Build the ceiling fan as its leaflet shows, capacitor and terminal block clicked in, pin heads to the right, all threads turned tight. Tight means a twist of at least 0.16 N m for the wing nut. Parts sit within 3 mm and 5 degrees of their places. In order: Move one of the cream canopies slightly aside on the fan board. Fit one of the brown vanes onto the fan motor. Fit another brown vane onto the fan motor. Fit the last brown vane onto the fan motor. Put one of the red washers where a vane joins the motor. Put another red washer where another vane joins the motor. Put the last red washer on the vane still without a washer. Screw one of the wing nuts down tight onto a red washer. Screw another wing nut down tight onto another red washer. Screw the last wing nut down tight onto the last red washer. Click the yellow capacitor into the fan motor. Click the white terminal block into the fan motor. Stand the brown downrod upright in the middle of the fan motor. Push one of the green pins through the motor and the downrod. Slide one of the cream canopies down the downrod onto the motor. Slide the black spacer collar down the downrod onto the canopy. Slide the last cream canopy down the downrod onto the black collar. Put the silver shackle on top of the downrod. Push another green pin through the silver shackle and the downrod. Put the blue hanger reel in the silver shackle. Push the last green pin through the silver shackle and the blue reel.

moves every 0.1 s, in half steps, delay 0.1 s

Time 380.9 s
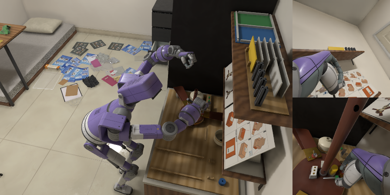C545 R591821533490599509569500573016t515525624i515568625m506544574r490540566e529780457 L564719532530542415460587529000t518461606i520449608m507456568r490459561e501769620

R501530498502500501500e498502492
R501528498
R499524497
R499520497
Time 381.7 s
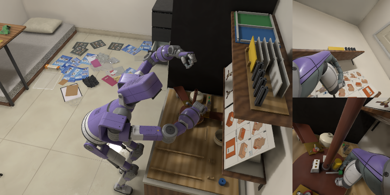C545 R590829532489599510569500573016t515525624i515568625m506544574r490540566e529783454 L564719532530542415460587529000t517461606i520449608m507456568r490459561e501769620

R492498486502502501500
R492500486502504501500
R492500485504508505500
R492500485506512506500
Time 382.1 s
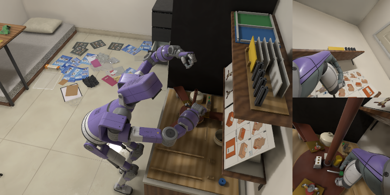C545 R588829529490599511570500572016t515525624i515568625m506544574r490540566e529783449 L564719532530542415460587529000t517461606i519449608m507456568r490459561e501769620

R492500485508516507500
R492502486508516507500
R492502486506516506500
R490500490506516506500
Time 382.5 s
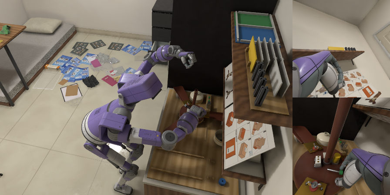C545 R586829526487598517577499564016t515525624i515568625m506544574r490540566e528784443 L564719532530542415460587529000t517461606i519449608m507456568r490459561e501769620

R489500492506516506500
R491500491505514503500
R496500495504510502500
hold
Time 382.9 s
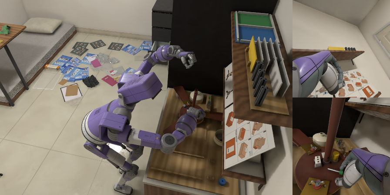C545 R584829524486596523584499554016t515525624i515568625m506544574r490540566e527785438 L564719532530542415460587529000t517461606i519449608m507456568r490459561e501769620

hold
hold
hold
hold
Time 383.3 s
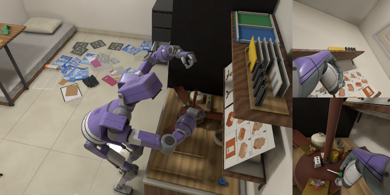C545 R584829524486596524585500552016t515525624i515568625m506544574r490540566e527785438 L564719532530542415460587529000t517461606i519449608m507456568r490459561e501769620

hold
R502502496509500505500e500502496
R503502495517498511500
R505504491522498514500
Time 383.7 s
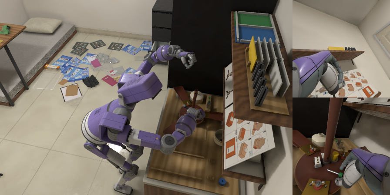C545 R584829524484595526585499553016t515525624i515568625m506544574r490540566e527785437 L564719532530542415460587529000t517461606i519449608m507456568r490459561e501769620

R504504493524500515500 L500500500
R504506493522500514500
R503504495518498510500
R502504496511500506500
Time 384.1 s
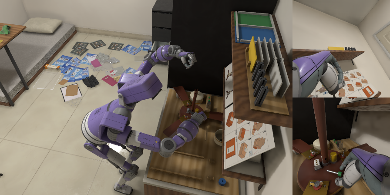C545 R584830523474587541585500553016t515525624i515568625m506544574r490540566e525791435 L564719532530542415460587529000t517461606i519449608m507456568r490459561e501769620

hold
R500502500500500500500
Rt499500500
Rt499503500i500497500
Rt499505500i500495500
hold
